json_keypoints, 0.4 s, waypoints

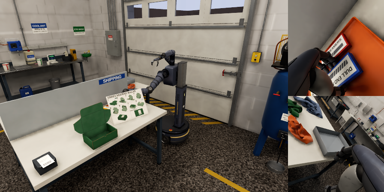R 482 -181 1105, 20 16 -97, 74 62 26, 66, tips 15 6 124, 21 87 126, 4 87 125, -13 87 121, -27 88 110. L 302 840 820, 2 28 -96, -100 7 0, 48, tips 16 -16 124, 21 -79 125, 4 -80 125, -13 -76 122, -27 -76 109. Base. Camera -1176 2145 1739, 58 -72 -38, -78 -63 -2
{"right": {"points": [457.5, -200.5, 1221.3, 450.1, -207.4, 1094.3, 513.7, -154.3, 1116.7], "thumb": [14.5, 6.3, 124.1], "index": [21.3, 86.9, 125.5], "middle": [3.6, 87.4, 125.1], "ring": [-12.6, 87.5, 121.5], "little": [-26.8, 88.1, 109.5]}, "left": {"points": [299.0, 806.4, 935.5, 267.5, 842.1, 820.2, 335.7, 837.7, 820.4], "thumb": [15.6, -16.2, 124.1], "index": [20.9, -79.4, 125.2], "middle": [4.1, -79.7, 125.1], "ring": [-12.7, -75.6, 121.8], "little": [-27.5, -76.2, 108.9]}, "base": [0.0, 0.0, 0.000]}

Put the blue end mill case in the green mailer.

{"right": {"points": [457.9, -200.1, 1221.3, 450.3, -207.1, 1094.2, 514.2, -153.8, 1116.7], "thumb": [14.6, 6.0, 124.0], "index": [21.3, 87.0, 125.5], "middle": [3.7, 87.5, 125.1], "ring": [-12.6, 87.7, 121.5], "little": [-27.2, 90.0, 109.4]}, "left": {"points": [299.2, 804.2, 956.7, 274.8, 839.8, 841.6, 327.4, 836.1, 841.4], "thumb": [18.7, -59.7, 108.1], "index": [20.0, -52.5, 119.2], "middle": [4.3, -63.8, 121.2], "ring": [-12.3, -69.1, 120.4], "little": [-27.3, -74.4, 108.9]}}
